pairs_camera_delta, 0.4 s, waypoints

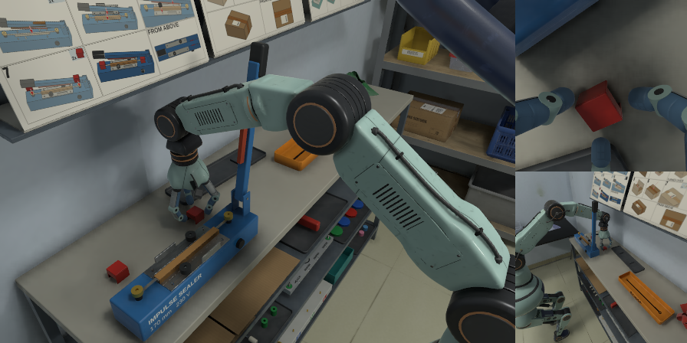R -157 92 947, 3 80 60, -99 -5 11, 52, tips 0 -34 146, 30 17 146, -30 17 147. Base. Camera 1489, 1 -82 -57

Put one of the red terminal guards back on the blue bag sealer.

position x=+1 y=+7 z=+5 grip=+1 thumb thumb_x=+0 thumb_y=+0 thumb_z=+0 index index_x=+0 index_y=+0 index_z=+0 middle middle_x=+0 middle_y=+1 middle_z=-1
